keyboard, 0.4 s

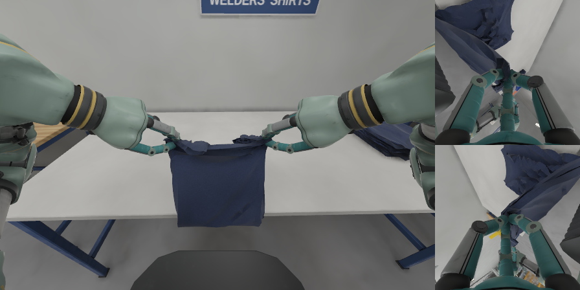R 125 189 292, -49 67 56, -43 38 -82, 0, tips 0 -7 148, 8 6 150, -7 -1 147. L -107 189 287, 50 67 55, -41 -37 83, 0, tips 0 7 148, 9 -6 149, -5 -2 147. Base. Head 0 36. Camera 497, 0 59 81, 100 0 0

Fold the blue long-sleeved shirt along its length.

R> a1 f11 w18 k2 e1 l2 z26 L> a1 f10 w18 k2 q1 j2 z25
